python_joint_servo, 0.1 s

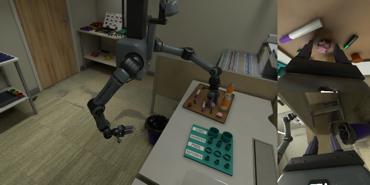R joints -39 24 -49 60 35 66 -71, 32 -144 533, 78 62 -10, -8 -6 -99, 41. L joints 77 24 -92 59 -63 -5 82, 647 165 744, 19 -16 -97, 66 75 1, 70. Torso joints 314. Base. Camera 349 -1094 1581, -23 80 -56, 95 30 4
right.servo_j([-0.675, 0.417, -0.847, 1.053, 0.607, 1.146, -1.248])
right.gripper.move(0.041)
left.servo_j([1.348, 0.417, -1.607, 1.032, -1.101, -0.083, 1.432])
left.gripper.move(0.070)
torso.move(0.314)
base.move(0.000, 0.000, 0.000)

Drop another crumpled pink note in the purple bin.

left.gripper.move(0.064)
